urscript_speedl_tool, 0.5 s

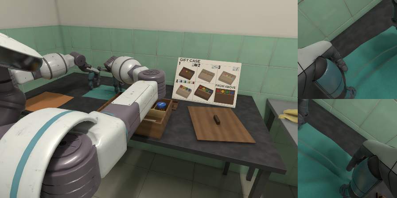R -203 516 1218, 0 100 0, 27 0 96, 26, tips 21 26 153, 22 90 155, 9 54 93. L -398 512 1301, 1 100 1, -42 1 -91, 30, tips 21 -23 153, 22 -93 154, 9 -54 93. Base. Camera 1334, 1 43 90, 100 -3 0

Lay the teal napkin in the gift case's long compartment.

speedl(in_tool([0.000, 0.001, 0.009, 0.00, 0.00, 0.00]), a=5) # right
rq_move(216) # right
set_thumb([0.002, 0.011, 0.001]) # right
set_index([0.001, -0.014, -0.001]) # right
set_middle([0.000, 0.000, 0.000]) # right
speedl(in_tool([0.000, 0.000, 0.000, 0.00, 0.00, 0.00]), a=5) # left
rq_move(190) # left
set_thumb([0.000, 0.000, 0.000]) # left
set_index([0.000, 0.000, 0.000]) # left
set_middle([0.000, 0.000, 0.000]) # left
set_base([0.000, 0.000, 0.000])
